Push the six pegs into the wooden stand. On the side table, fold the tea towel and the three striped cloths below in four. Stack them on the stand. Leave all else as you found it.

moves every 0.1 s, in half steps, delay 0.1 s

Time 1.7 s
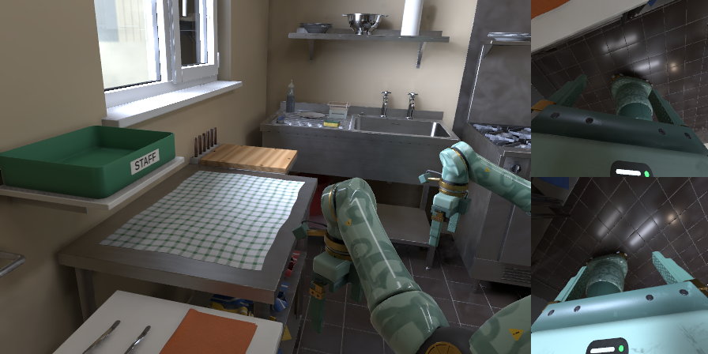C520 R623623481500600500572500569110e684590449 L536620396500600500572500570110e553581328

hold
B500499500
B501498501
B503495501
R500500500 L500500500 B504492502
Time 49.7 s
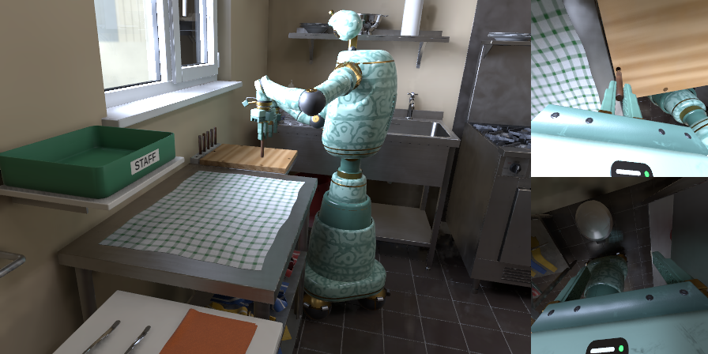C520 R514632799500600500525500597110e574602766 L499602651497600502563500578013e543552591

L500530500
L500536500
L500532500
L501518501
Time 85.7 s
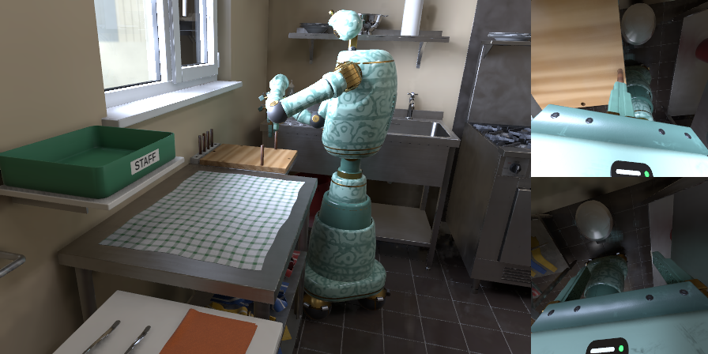C520 R514632799500600500525500597110e574602766 L516606717497600502557501582000e515571647

L500502500
L501506501
L501510501
L501510501
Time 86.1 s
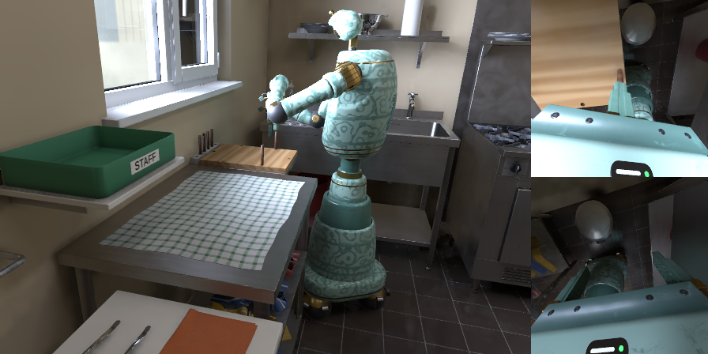C520 R514632799500600500525500597110e574602766 L516607717497600502557500582000e515572647

L501512501
L503512500
L501508499
L500510500
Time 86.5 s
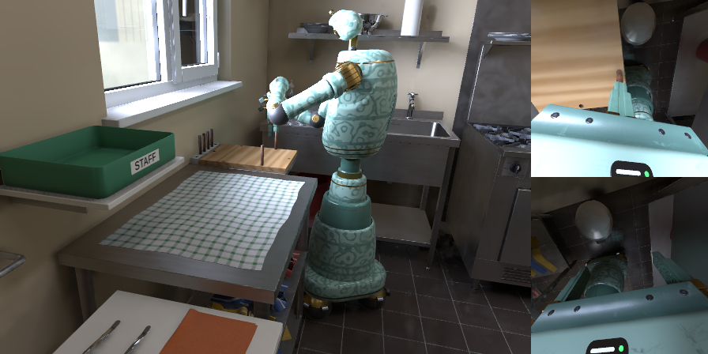C520 R514632799500600500525500597110e574602766 L516608717497600502557500582000e516574647

hold
hold
L500514497
L500516497
L501518499
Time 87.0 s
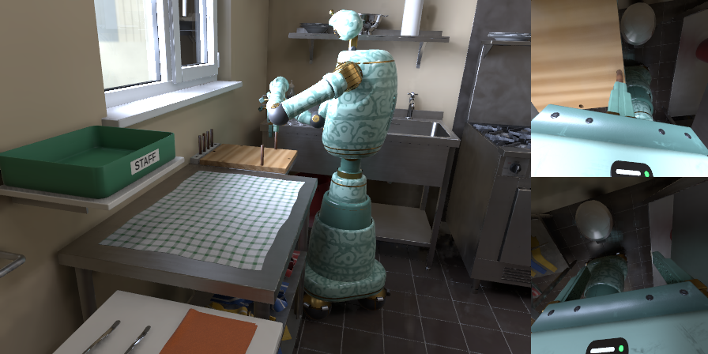C520 R514632799500600500525500597110e574602766 L516608717497600502557500582000e517574647

L501522499
L501526499
L500530500
L499532499
L500534497
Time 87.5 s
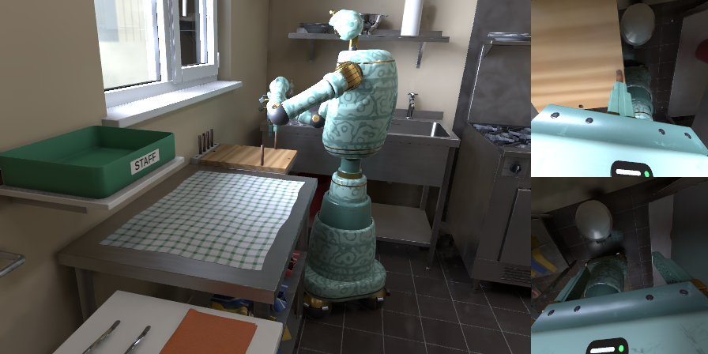C520 R515632799500600500525500597110e574601766 L516608718496600502557500582000e517574647

hold
hold
L501528499
L501524499
L500516500e511518500
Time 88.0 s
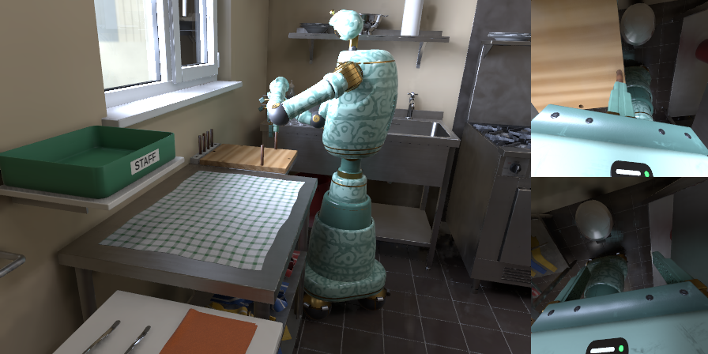C520 R515632799500600500525500597110e574602766 L516609718496600502557500582000e516574647

L501508499
L501500499
L500492500500500500500
L500488500
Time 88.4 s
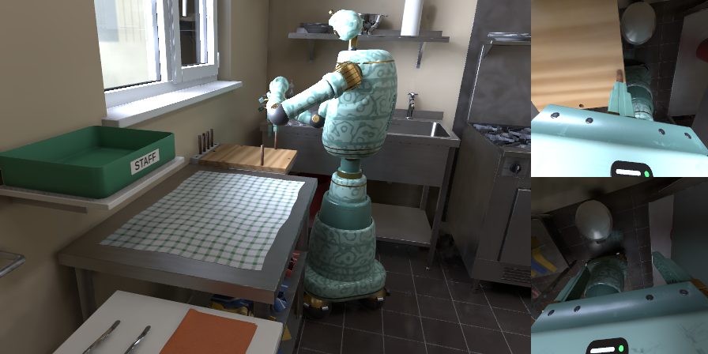C520 R514632799500600500525500597110e574602766 L516608717497600502557500582000e517574647

L501490499
hold
L500498500
hold
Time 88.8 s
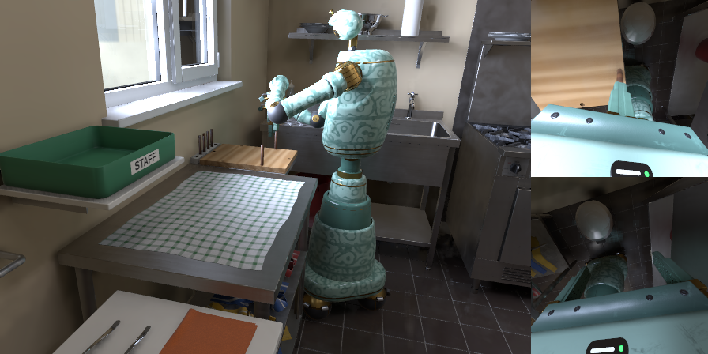C520 R514632799500600500525500597110e574601766 L516607717497600502557500582000e516572647

hold
L500502497500500500532
L498504496
L498512496
L499520499
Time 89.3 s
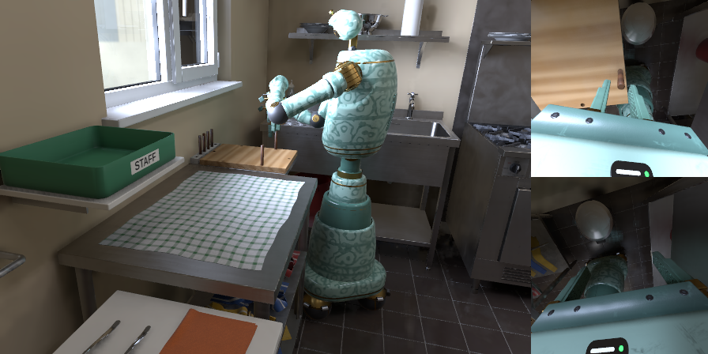C520 R514632799500600500525500597110e574601766 L516607717497600502557500582032e516572647

L500522500
L501520501
L503520500
L501516499e514522500
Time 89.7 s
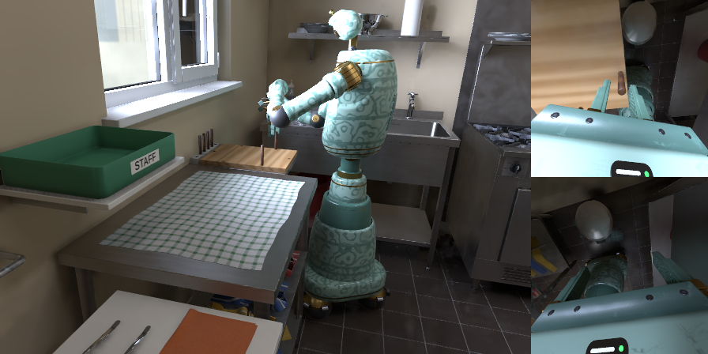C520 R514632799500600500525500597110e574601766 L516612717497600502557500582032e518576646

L500512500e511520500
L501510501
hold
hold
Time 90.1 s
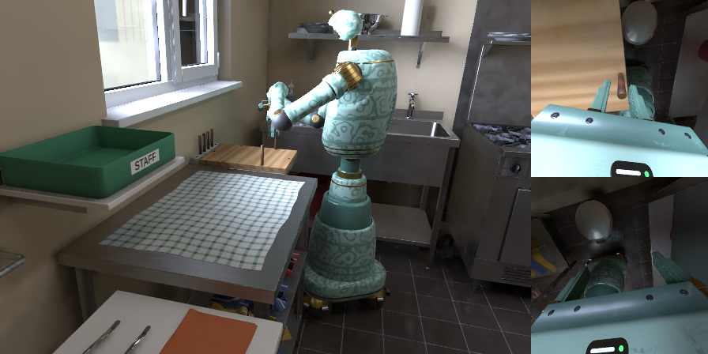C520 R514632800500600500525500597110e574602766 L516615717497600502557500582032e520580646

hold
L500500500500500500497
L500500500500500500496
hold
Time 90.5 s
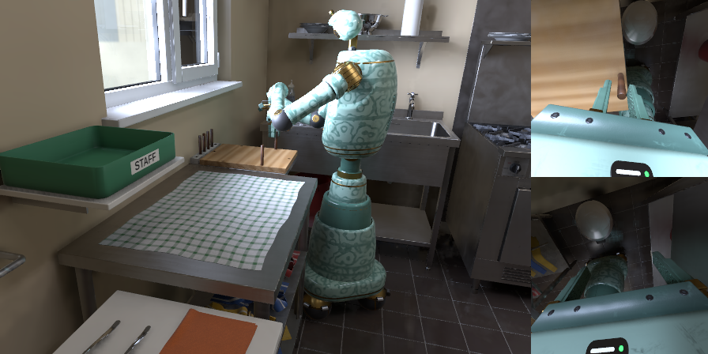C520 R514632799500600500525500597110e574602766 L516615717497600502557500582028e520580646

L500498500500500500497
hold
L501500499500500500497
L501500499
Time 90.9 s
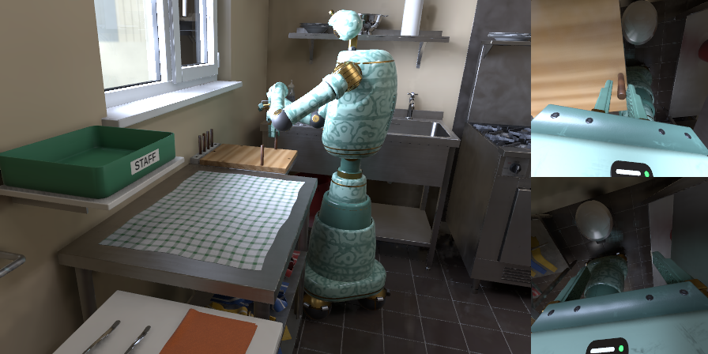C520 R514632799500600500525500597110e574602766 L515615717497600502557500582022e520580646

L500500500500500500497
hold
L501498501500500500497
hold
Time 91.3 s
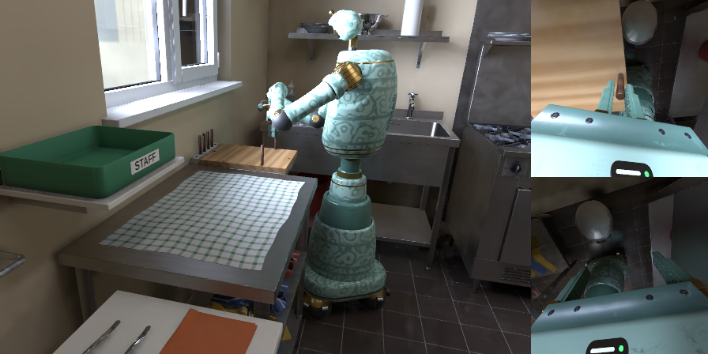C520 R514632799500600500525500597110e574602766 L515615717497600502557500582016e520580646

L501500499500500500497
hold
hold
hold
hold
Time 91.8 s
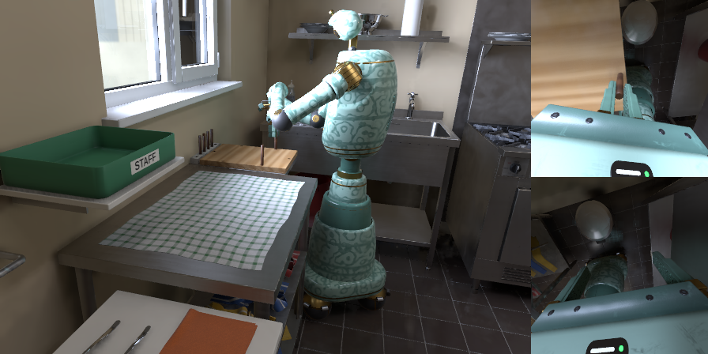C520 R514632800500600500525500597110e574602766 L516615717497600502557500582014e520580646

L501500501500500500493
L503500503500500500493
L501500501499500501493
L500500500499500501494
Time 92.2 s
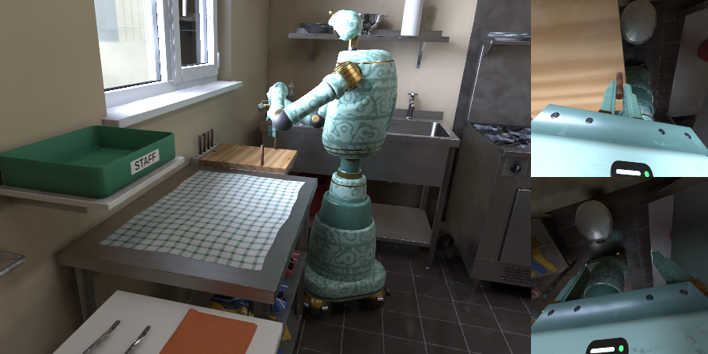C520 R514632800500600500525500597110e574602766 L516615717498600502557499582013e520580646

L500500500499500501494
hold
hold
L500500500501500501500
hold
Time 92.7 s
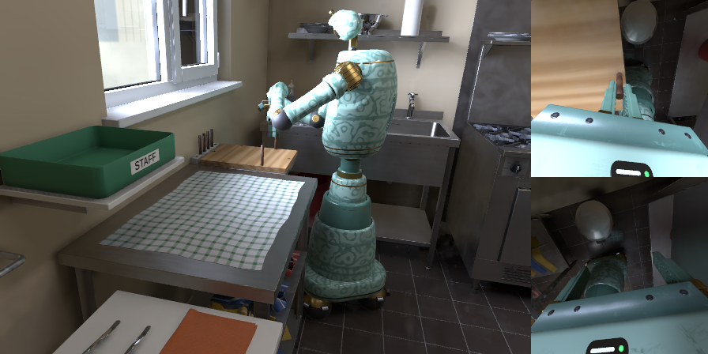C520 R514632800500600500525500597110e574602766 L516615717497600502557500582013e520580647

hold
L499504499
L499508499
hold
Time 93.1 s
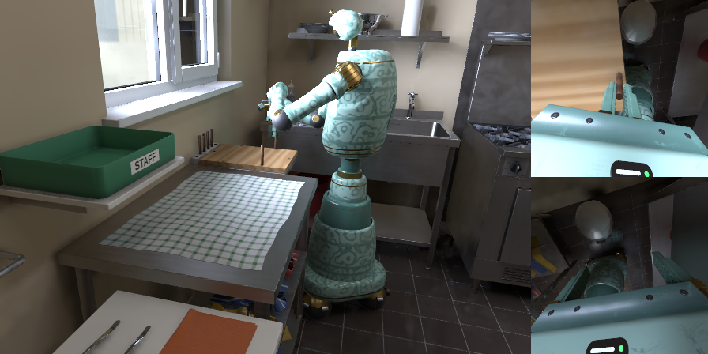C520 R514632799500600500525500597110e574602766 L516615717497600502557500582013e520580647

L500510500
hold
hold
L500508497500508500500
L500508497500518500500
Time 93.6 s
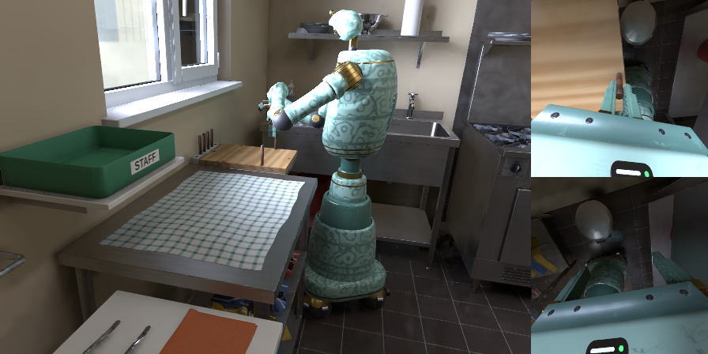C520 R514632799500600500525500597110e574602766 L516615717497600502557500582013e520580647

L500510500499526501500
L500508500499532501500
L501508499499534499500
L501508499499534499500e503504497
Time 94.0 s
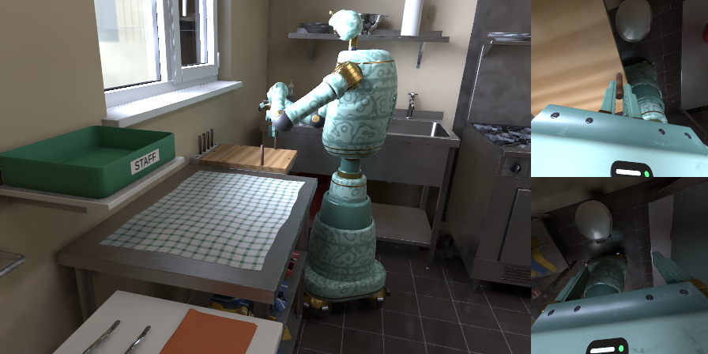C520 R514632800500600500525500597110e574602766 L516615718497600503572500569013e521581647

L501508499499536501500e503502497
L501508499499536501500e507508498
L500508497500536500500
L500508497499536499500
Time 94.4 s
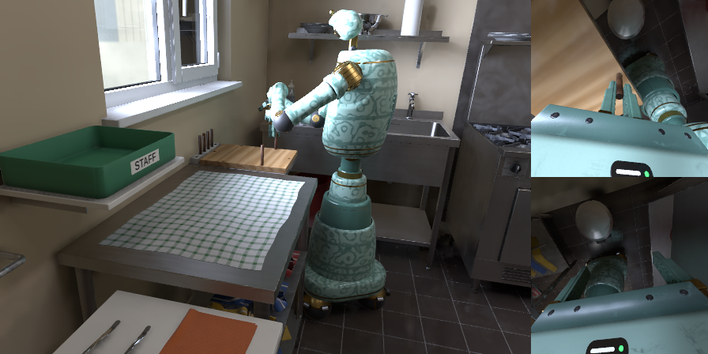C520 R514632799500600500525500597110e574601766 L516615718498600504588500548013e521581647

L500508497497536500500
L501508499499534501500
L500508497499534501500e498500496
L500508497499536501500e497498497
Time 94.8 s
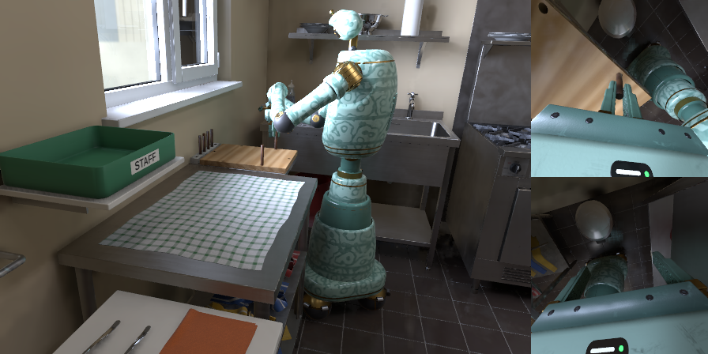C520 R514632800500600500525500597110e574601766 L516615718499600504597500524013e522582647

L500508497497536500500
L500508497497534500500
L500508497499534501500
L500508497499536501500
